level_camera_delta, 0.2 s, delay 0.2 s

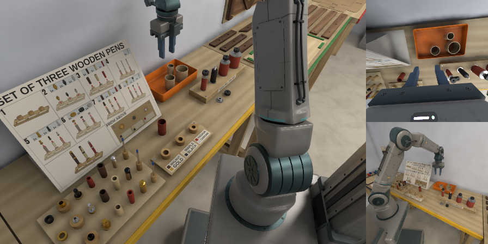R -36 429 739, 0 100 1, 64 -1 77, 41. Base. Camera 1495, 4 73 68, 100 -5 0

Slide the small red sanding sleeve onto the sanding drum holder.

R493519385499500500500 B500500500
